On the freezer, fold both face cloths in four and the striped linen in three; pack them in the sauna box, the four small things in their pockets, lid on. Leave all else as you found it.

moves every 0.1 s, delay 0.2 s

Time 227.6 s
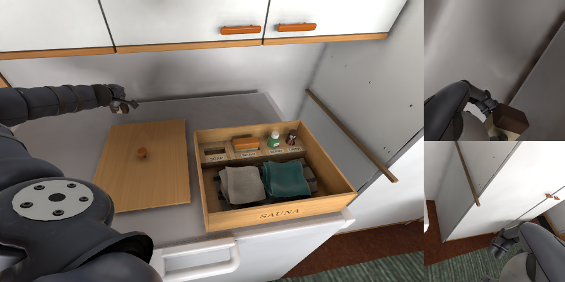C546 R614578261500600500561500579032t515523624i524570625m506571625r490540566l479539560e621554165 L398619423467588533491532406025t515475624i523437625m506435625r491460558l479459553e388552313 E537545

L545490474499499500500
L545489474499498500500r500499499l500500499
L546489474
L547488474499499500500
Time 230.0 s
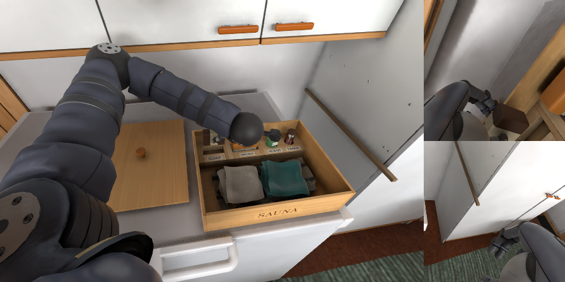C546 R613579261500600500561500579032t515523624i524570625m506571625r490540566l479539560e619553166 L499606363463589524504528404025t515475624i523437625m506435625r490457556l478458551e443547348 E537545

L500506498506499498500e507498500
L500511495512497496500e515497501
L500513494514496496500e524490501
L499513495513496496500e530485499
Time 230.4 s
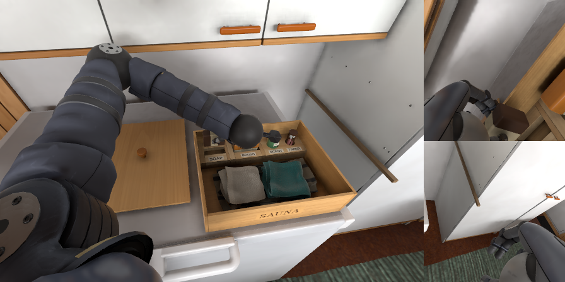C546 R614578261500600500561500579032t515523624i524570625m506571625r490540566l479539560e621553166 L499608363464589527505531405025t515475624i523437625m506435625r490457556l478458551e446546348 E537545

L498512497508497497500e524488498
L498510499e511495499
L498509500e507500499
L498509499
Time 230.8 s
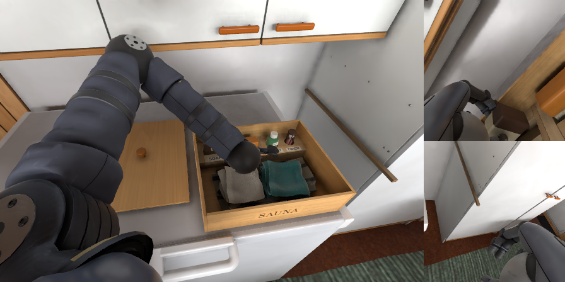C546 R614578261500600500561500579032t515523624i524570625m506571625r490540566l479539560e620553166 L499613362467585541512547412025t515475624i523437625m506435625r490457556l478458551e456542348 E537545

L497506497
L497503495499500501500
L499502498495500502500
L501502503491500503500
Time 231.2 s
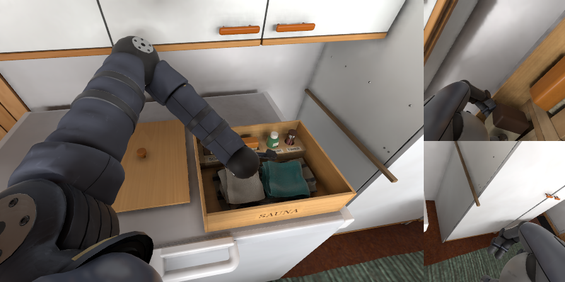C546 R614578261500600500561500579032t515523624i524570625m506571625r490540566l479539560e620554166 L499616362467585541513547413025t515475624i523437625m506435625r490457556l478458551e458543348 E537545

L501503505488500504500
L501504505488500504500
L501506504491500503500
L501508503495500502500
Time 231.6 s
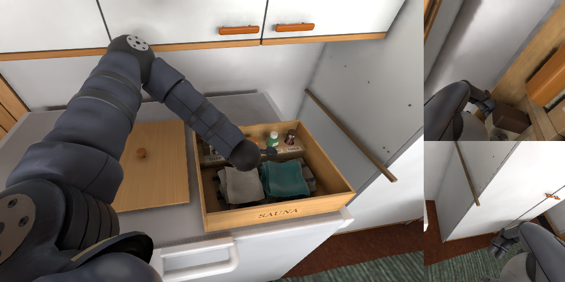C546 R614579261500600500561500579032t515523624i524570625m506571625r490540566l479539560e620554166 L498617362463588530511536408024t515475624i523437625m506435625r490457556l478458551e455542348 E537545

hold
L500502500
hold
hold
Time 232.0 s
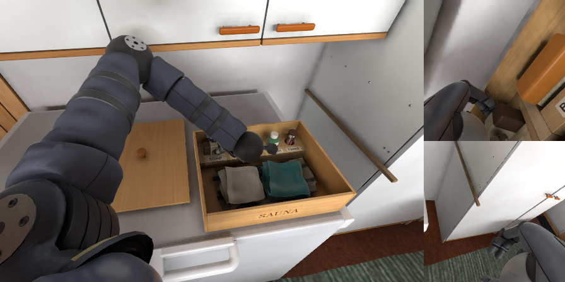C546 R614578261500600500561500579032t515523624i524570625m506571625r490540566l479539560e620554166 L499620363460589522510528405025t515475624i523437625m506435625r490457556l478458551e455543348 E537545

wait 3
L499500499
hold
hold
Lt501486497i499507498m500505498
L499501500t500495499i500502499m500502499
Lt500501500i500499500m500499500
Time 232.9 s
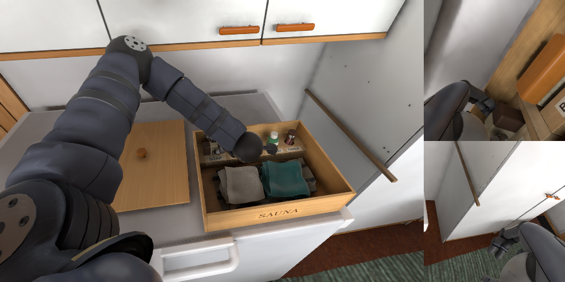C546 R614579261500600500561500579032t515523624i524570625m506571625r490540566l479539560e620554166 L499620363460589522510528405025t515475624i523437625m506435625r490457556l478458551e455543348 E537545

Lt500502500i500498500m500498500
Lt500503500i500497500m500497500
Lt500503500i500497500m500497500
Lt500502500i500496500m500496500r500500501l500500501
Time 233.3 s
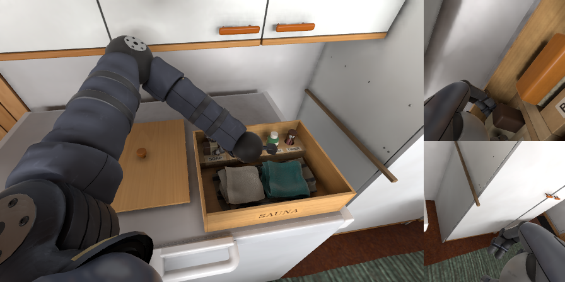C546 R614579261500600500561500579032t515523624i524570625m506571625r490540566l479539560e620554166 L499620363460589523510528405028t515477625i524435625m506434625r490457556l478458551e455543348 E537545

Lt500499500i500496500r500503503l500501504
L499499499r500502506l500501503
L499490498t500498500i500499500r500501504l501502505
L499480498r500500503e495483497
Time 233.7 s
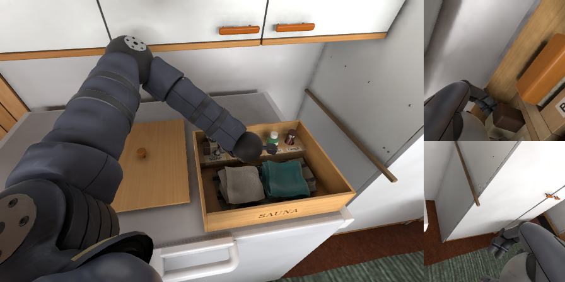C546 R614579261500600500561500579032t515523624i524570625m506571625r490540566l479539560e620554166 L499620363460589522510528405035t515480625i524430625m506429625r490458557l478459552e455543348 E537545

L499470498499503500500t500499500r500500502l500500503
L498467497498506500500r500500502l500500502
L497478498497510498500r500500502
L496491501496515498500r500500502l501500501
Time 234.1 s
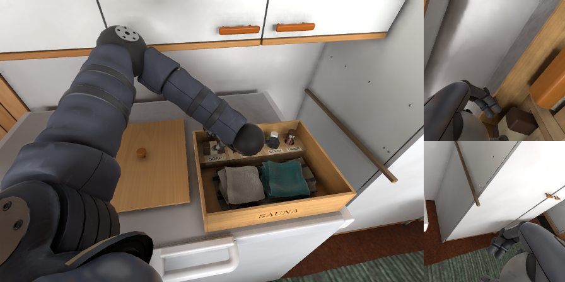C546 R614579261500600500561500579032t515523624i524570625m506571625r490540566l479539560e620553166 L499612363461589523508528404034t515478625i524429625m506429625r490459562l478461557e452537347 E537545

L495497503495517498500r500500502l501500501
L494498504495517498500
L493497503495517497500e455510490
L493496503495518497500e452519488
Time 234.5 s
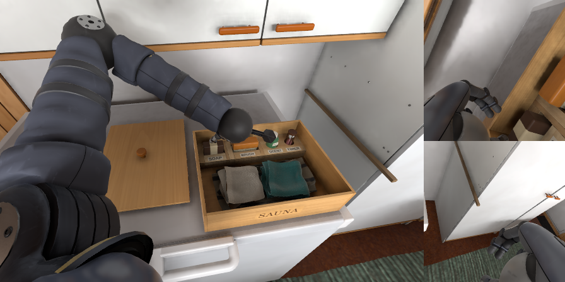C546 R614578261500600500561500579032t515523624i524570625m506571625r490540566l479539560e620554166 L498605363468591524489522403034t515477625i524429625m506429625r490459565l479461559e439534345 E537545

L492495503496518497500e453521485
L490496503496517498500
L488497503495517498500
L487498503495517497500
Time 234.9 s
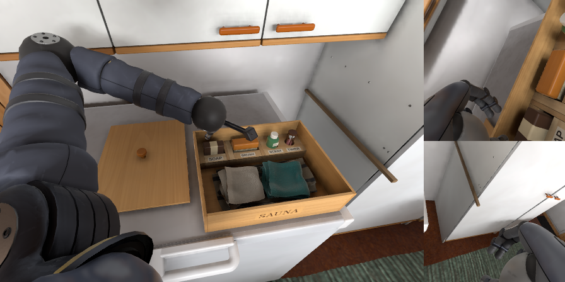C546 R614579261500600500561500579032t515523624i524570625m506571625r490540566l479539560e620553166 L496604365477594525467516407034t515477625i524429625m506429625r490459566l479461559e419541340 E537545

L484498502495517497500
L482499501495517498500
L479500500496517498500
L477501500496518498500
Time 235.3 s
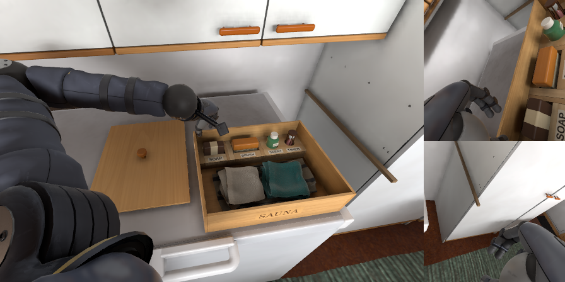C546 R614579261500600500561500579032t515523624i524570625m506571625r490540566l479539560e620554166 L491603366486596523444511418034t515477625i524429625m506429625r490459566l479461559e401549329 E537545

L475502499495518498500
L472503499495517498500e479528468
L470505497495517498500e481526468
L468507497495518498500e486523471
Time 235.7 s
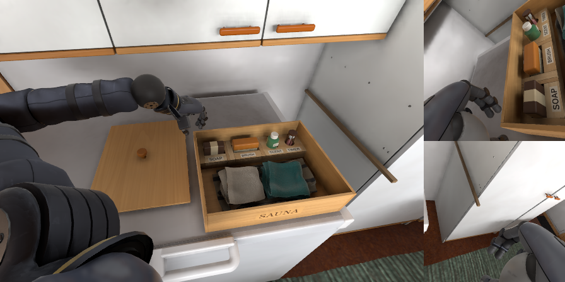C546 R614579261500600500561500579032t515523624i524570625m506571625r490540566l479539560e620554166 L482603366495598518425508435034t515477625i524429625m506429625r490459566l479461559e388559315 E537545

L465508496496518498500e489519473
L463509496496518498500
L459511495495518498500
L456512495495517498500
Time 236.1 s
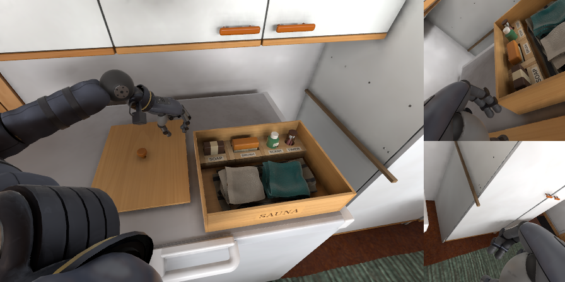C546 R614578261500600500561500579032t515523624i524570625m506571625r490540566l479539560e621554166 L466605365503599511409508458034t515477625i524429625m506429625r490459566l479461559e382569302 E537545

L454514495496514499500e497513484
L455516495498510499500
L464514496499505500500
L475509497
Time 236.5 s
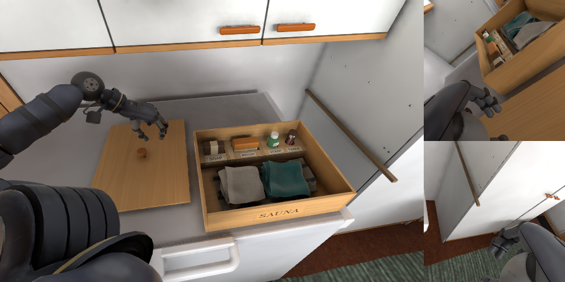C546 R614578261500600500561500579032t515523624i524570625m506571625r490540566l479539560e621554166 L450609363508600503403509479034t515477625i524429625m506429625r490459566l479461559e379575293 E537545

L488505498
hold
hold
L501500500
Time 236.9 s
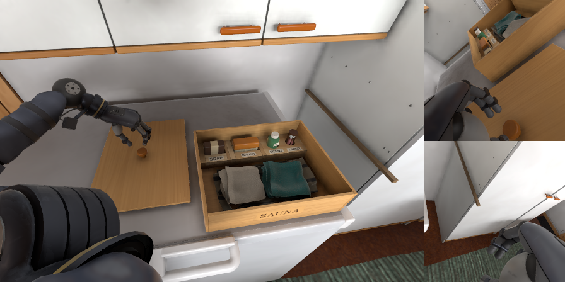C546 R614578261500600500561500579032t515523624i524570625m506571625r490540566l479539560e621554166 L435614362509600501402509485034t515477625i524429625m506429625r490459566l479461559e379578288 E537545

L500502500t500504500i500496500m500497500
L500510500t500510500i500490500m500490500
L501519500
L501525500i500494500e502506500
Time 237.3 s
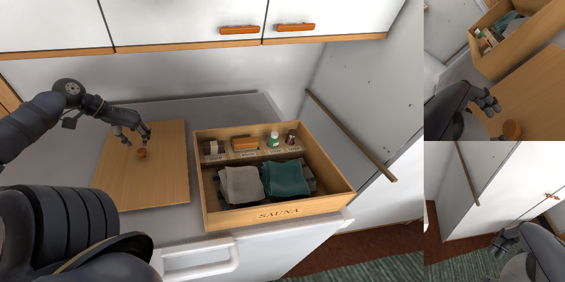C546 R614578261500600500561500579032t515523624i524570625m506571625r490540566l479539560e620553166 L435614362508600501402509485034t515477625i524429625m506429625r490459566l479461559e378577288 E537545

L501526500
L501523500
L500518499
L500510499
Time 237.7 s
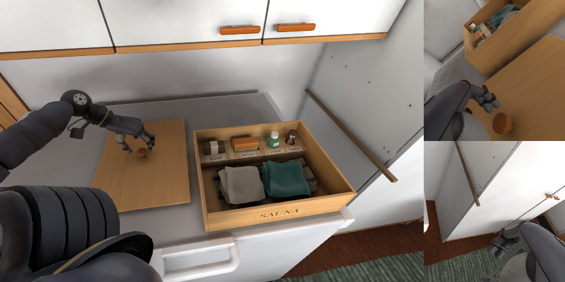C546 R614578261500600500561500579032t515523624i524570625m506571625r490540566l479539560e621554166 L435624362508600501401508485053t515487625i524419625m506419625r490459566l479461559e379579288 E537545

L501504499
hold
hold
hold
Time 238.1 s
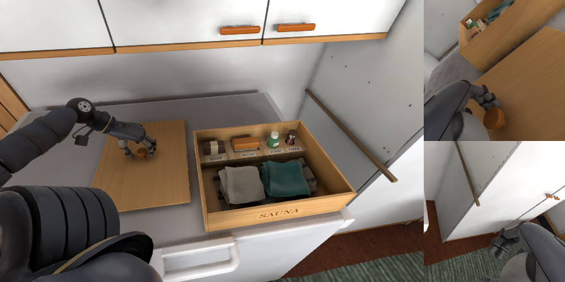C546 R614578261500600500561500579032t515523624i524570625m506571625r490540566l479539560e621554166 L435629362508600501401509485054t515487625i524419625m506419625r490459566l479461559e379580288 E537545

hold
Lt500490500i500508500m500509500
Lt500486500i500512500m500512500
Lt500486500i500512500m500512500
Lt500488500i500513500m500513500
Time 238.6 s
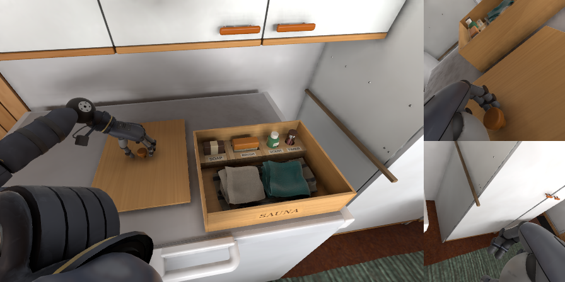C546 R614578261500600500561500579032t515523624i524570625m506571625r490540566l479539560e621554166 L435629362508600501401508485050t515486625i524421626m506421626r490459566l479461559e379580288 E537545

Lt500494500i500502500m500506500
Lt501489496i499506498m500504497r500500499l500500499
Lt503477489i498512495m499508494r500500497l500500497
Lt503474488i498514495m499510494
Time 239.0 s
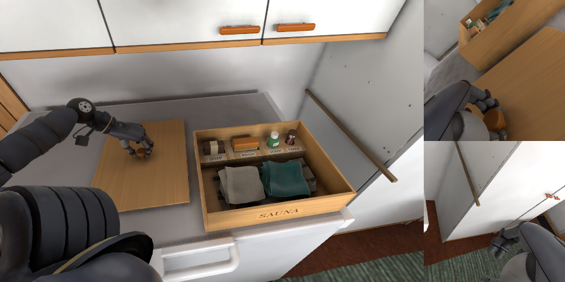C546 R614578261500600500561500579032t515523624i524570625m506571625r490540566l479539560e620554166 L435629362508600501401508485020t515470625i524433626m506437625r490459566l479461559e379580288 E537545

Lt503481492m500507497r500500497l501500497
Lt502482493i498515495m500509497r500500497
L502492498t502481492i498516495m500510497l500499498
L501482497r500500497l500500498
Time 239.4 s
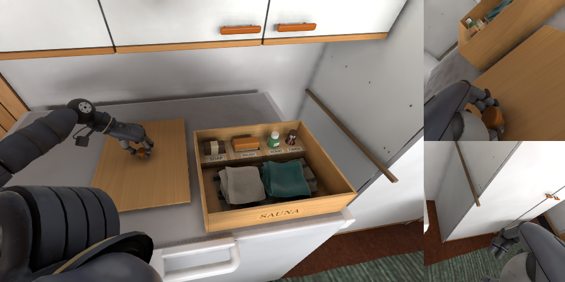C546 R614578261500600500561500579032t515523624i524570625m506571625r490540566l479539560e621553166 L435629362509600501402509485010t515462621i524436624m506440622r490459562l479461556e380580288 E537545

L501473494500501499500l500500498
L502464491500501498500t502477490i497518494m500509496r500499497l500499498
L502459488500500498500t503474488i496520493m500511495l500499498e499501494
L502457486500500498500t504470485i495522492m500513494e499503493
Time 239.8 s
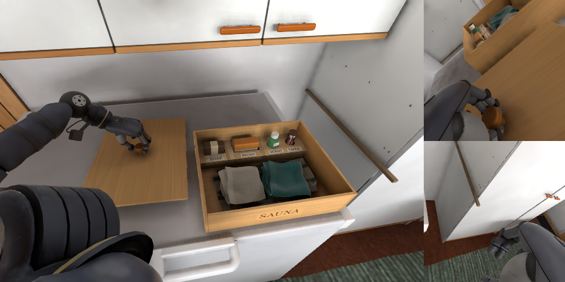C546 R614578261500600500561500579032t515523624i524570625m506571625r490540566l479539560e621553165 L435621361510600501402510486008t515462621i525436624m506442623r491460559l479460553e379579287 E537545

L502462487500500498500t504468483i495522491m499514493r499499499l500499499
L503470490500500498500i496523491
L502481494t504469484r499499499
L501492497
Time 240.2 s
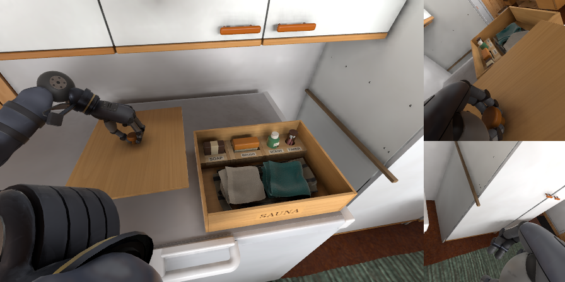C546 R614578261500600500561500579032t515523624i524570625m506571625r490540566l479539560e621554166 L436605356512599502402512486007t516461621i523436624m506443623r490458557l479459552e378579284 E537545

hold
L501499500
Lt504470485m501512494r500499499
L507498499500498500500
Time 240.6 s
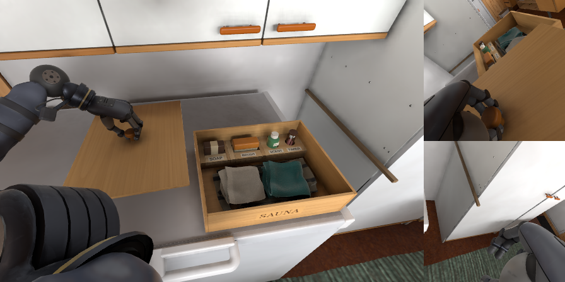C546 R614578261500600500561500579032t515523624i524570625m506571625r490540566l479539560e621553166 L436601355513599502402513486006t515461621i523436624m504444622r490458556l478458551e378579284 E537545

L518496500500496500500
L531494502500494500500t503471486
L543493503500491500500e502494515
L550493503500488500500e503491519
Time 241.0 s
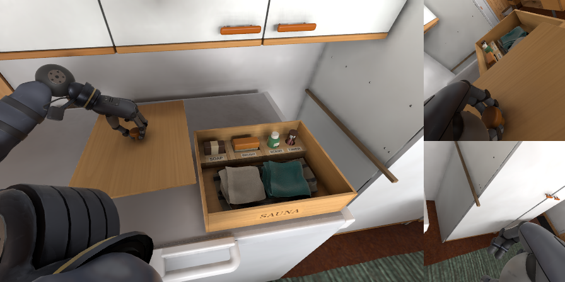C546 R614578261500600500561500579032t515523624i524570625m506571625r490540566l479539560e621553166 L441600355513599502403513482006t515461621i523436624m505443623r490457556l478458551e378578285 E537545

L552493503500487500500t502472487m500511494e503485523
L552494501500487500500e506483528
L551494500500487500500
L552494500500486500500
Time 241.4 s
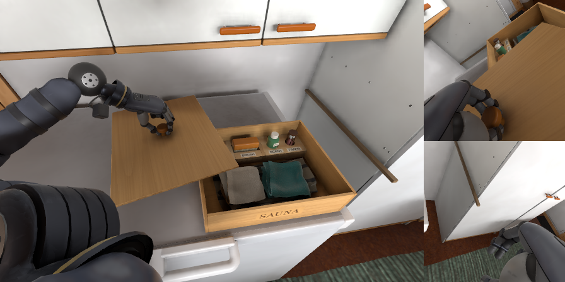C546 R614578261500600500561500579032t515523624i524570625m506571625r490540566l479539560e621553166 L462598357512599504407513465006t515461621i523436624m504443623r490457556l478458551e379573293 E537545

L552495499500485500500
L552496497501484500500
L552496495501483500500
L551497494500483500500
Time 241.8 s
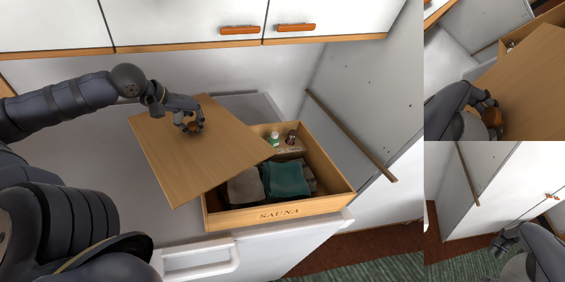C546 R614578261500600500561500579032t515523624i524570625m506571625r490540566l479539560e621554166 L485596357510599505417511446006t514461621i523436624m504443623r490457556l478458551e385562309 E537545

L548497493500482500500
L543497492501482500500e551468539
L539498491501482499500e553471533
L534498490500482499500e554474526
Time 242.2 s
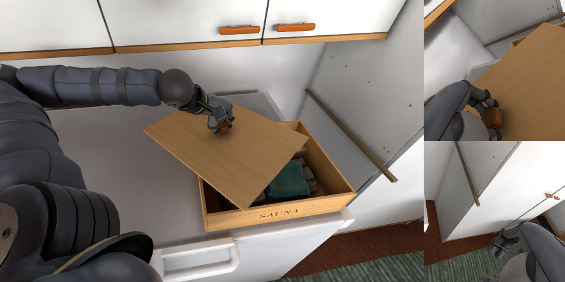C546 R614578261500600500561500579032t515523624i524570625m506571625r490540566l479539560e620554166 L506596355508599507433511426006t514461621i523436624m504443623r490457556l478458551e401549329 E537545

L530498489499482500500
L526498488500482500500
L522499488500483500500
L519499488500483500500t502473487i497524490m501512494
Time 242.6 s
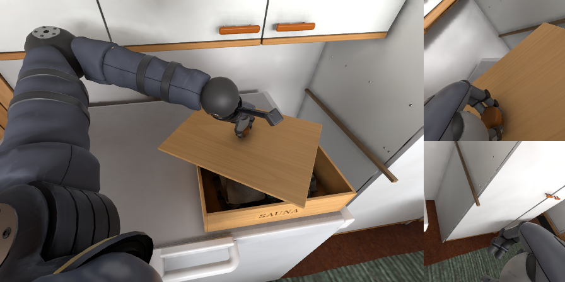C546 R614578261500600500561500579032t515523624i524570625m506571625r490540566l479539560e620553166 L519595352506599509453510413006t514461621i523436624m504443623r490457556l478458551e425537342 E537545

L516499488500483500500
L514499489500483500500
L511499489499482500500t501472487i498525490e538491499
L510499489499483500500
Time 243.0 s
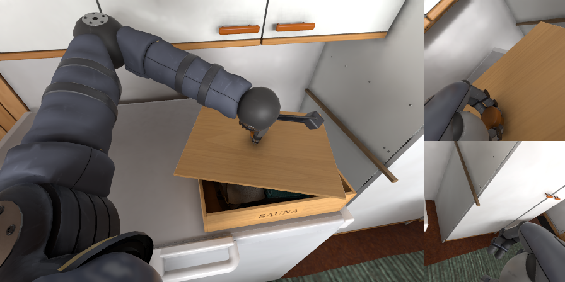C546 R614578261500600500561500579032t515523624i524570625m506571625r490540566l479539560e620553166 L529596347503600510480510402006t515461621i521436624m504443623r490457556l478458551e446533346 E537545

L509500490500483501500
L508501491500486501500
L509502493500491500500t499471486
L507502495500495500500
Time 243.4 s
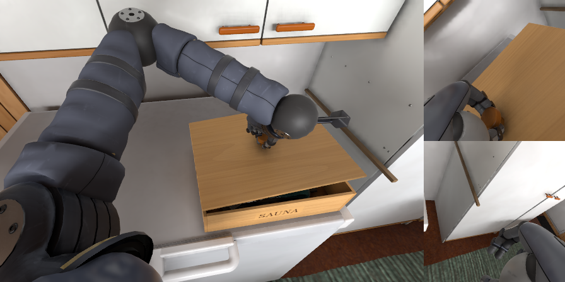C546 R614578261500600500561500579032t515523624i524570625m506571625r490540566l479539560e620553166 L533596342499600509506509401007t516461621i517435624m504444623r490457556l478458551e462531345 E537545

L503500497
Lt498471486
hold
Lt497472486i503526489
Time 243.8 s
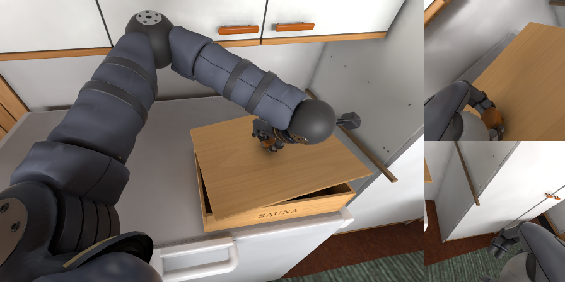C546 R614579261500600500561500579032t515523624i524570625m506571625r490540566l479539560e620553166 L536597341498600509513509401007t516462621i517435624m504444623r490457556l478458551e469532344 E537545

hold
hold
L498502501501503500500t496472486i503528488
L497504503501505501500
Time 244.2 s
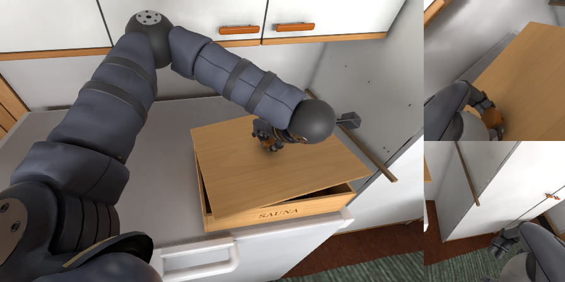C546 R614578261500600500561500579032t515523624i524570625m506571625r490540566l479539560e620553166 L536597341499600509513509401007t516462621i517436624m504444623r490457556l478458551e469532344 E537545

L496505504501506502500
L496504505501506501500t497471486i500526489
L496503503
L498500500500501500500i498522490
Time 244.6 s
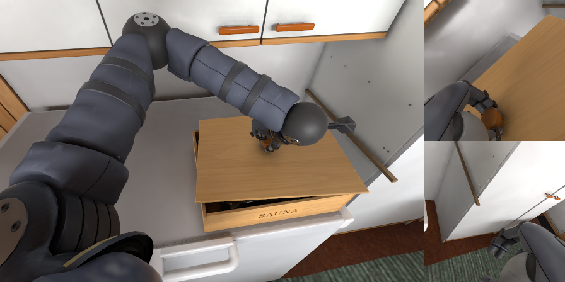C546 R614578261500600500561500579032t515523624i524570625m506571625r490540566l479539560e620553166 L535599343497599510505510401007t511462621i521437624m505443623r490457556l478458551e468533345 E537545

Lt503473488i495516493
Lt508478491i494512495m500511494
Lt513483495i494510497
Lt515486496m500511495
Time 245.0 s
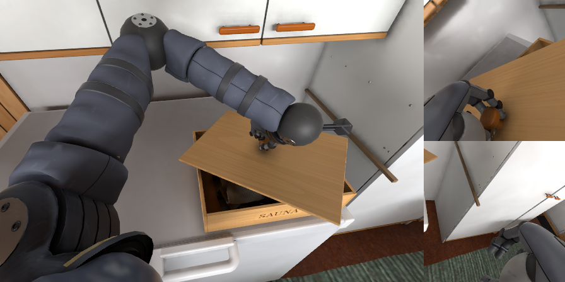C546 R614578261500600500561500579032t515523624i524570625m506571625r490540566l479539560e620553166 L535600343497599510503510401000t501458618i527443622m505443623r490457556l478458551e466533345 E537545

L498501499t514487497m500509496
L499504498t512487496m501508496
L499506498t510487496m501506496
L500506498m501506497e503499499
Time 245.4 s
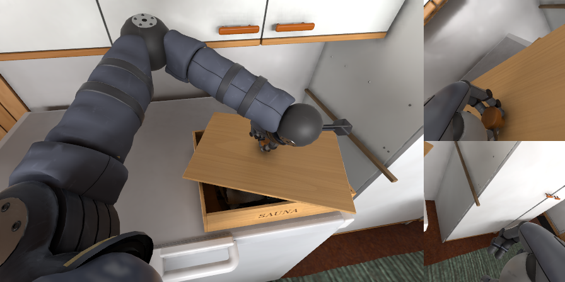C546 R614579261500600500561500579032t515523624i524570625m506571625r490540566l479539560e620553166 L535600343497599510503510401004t507460620i526439624m505443623r490457556l478458551e466533345 E537545

L500506497t510486496i495515494e503499499
L499506497t510485495i495517493e502501500
L499505498e502502500
L499502499t511483494i495518493m499507496e500499500
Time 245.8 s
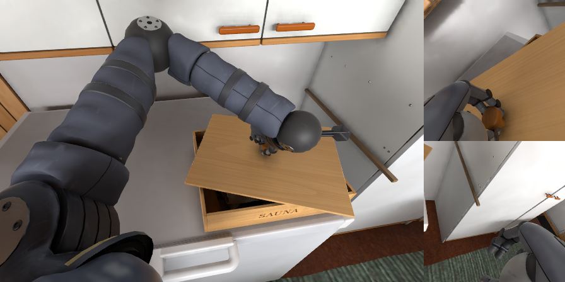C546 R614578261500600500561500579032t515523624i524570625m506571625r490540566l479539560e620553166 L535603342497599510503510401006t509461621i526438624m506443623r490457556l478458551e468534345 E537545

Lt512482493i494519492
Lm500507496
Lt513480492i495520491m500507496
L499500499t507490497i498511496m500504498
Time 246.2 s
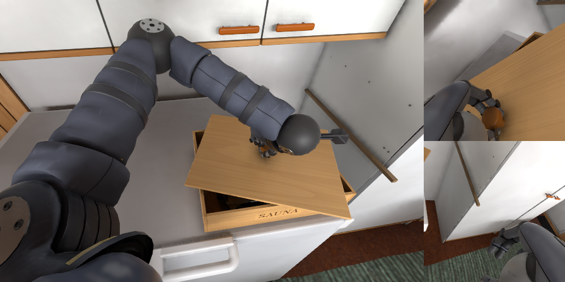C546 R614579261500600500561500579032t515523624i524570625m506571625r490540566l479539560e620553166 L536605342496599510503510401005t509461621i524438624m505444623r490457556l478458551e469535345 E537545

Lt499500500i501501500m499500500
Lt499502500i501500500m500498500
Lt499503500i500499500m500497500
Lt500504500i500498499m500496500
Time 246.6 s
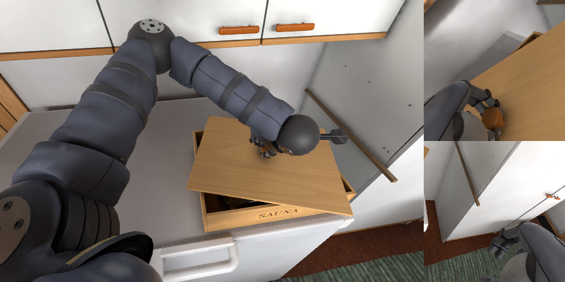C546 R614579261500600500561500579032t515523624i524570625m506571625r490540566l479539560e620554166 L536605342497599510503510401008t509462621i525436625m504443623r490457556l478458551e469535346 E537545

Lt502510502i500493500m500490501r500501502l500501501
Lt505522502i501482500m501478501r500503503l500501503
Lt505520502i498482500m502479501r500502506l500501503
Lt505517501i498492500m501488501r500501504l501501506
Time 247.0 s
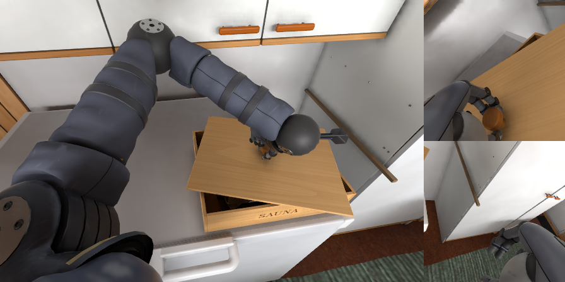C546 R614579261500600500561500579032t515523624i524570625m506571625r490540566l479539560e620554166 L536605342497599510503510401023t510470622i526430625m505434624r490458557l478459552e469535346 E537545

Lt504513501m501498501
Lt503511501r500500502l501501504
Lt503509501r500500502
L498504499500503500500r500500502
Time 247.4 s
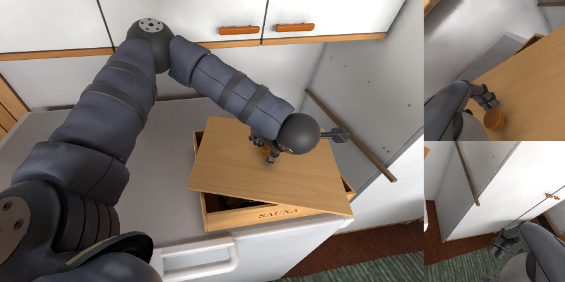C546 R614579261500600500561500579032t515523624i524570625m506571625r490540566l479539560e620554166 L536604343498599510503510401053t514486623i524418625m506418625r490460562l479460557e468535346 E537545

L498503499500508500500r500500502l500500501
L498503499500513500500t501504500r500500502
L497502499500515500500r500500502
L496502500500516500500t498502500
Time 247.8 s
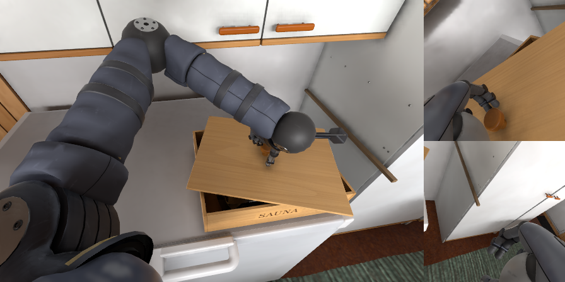C546 R614579261500600500561500579032t515523624i524570625m506571625r490540566l479539560e620554166 L536604343499599510495510401058t518491624i524419625m506419625r490460564l479461560e466535346 E537545

L497501500500516499500t498500500
L497500500499516499500t497498500e478497500
L498500500499516499500t498497500
L498499500500514499500t499496500
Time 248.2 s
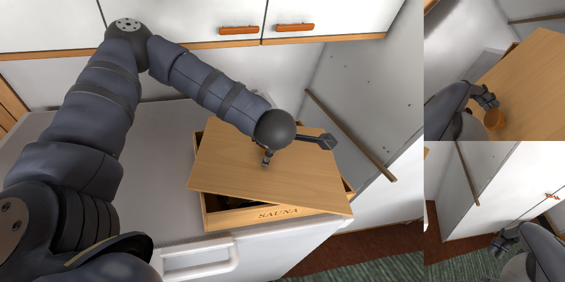C546 R614579261500600500561500579032t515523624i524570625m506571625r490540566l479539560e620554166 L535604343501600510475510404059t517493624i524419625m507419625r490460566l479461560e458535347 E537545

L499499500500512499500
L499500500500509499500t500497500
hold
L499500499500501500500
